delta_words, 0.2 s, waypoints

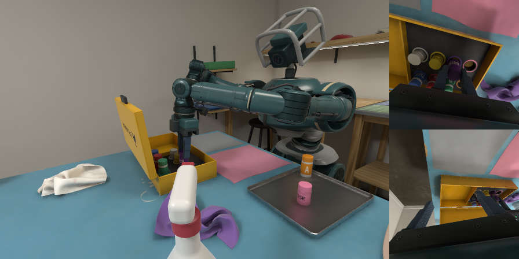R -57 172 912, -33 86 -38, 76 0 -65, 100. L -51 263 616, -8 100 -5, 47 0 -88, 28. Base. Camera 338, -2 29 96, 100 6 0

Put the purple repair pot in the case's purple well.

R left 1 down 1 L down 18 tipaway 0 close 5 B499500500
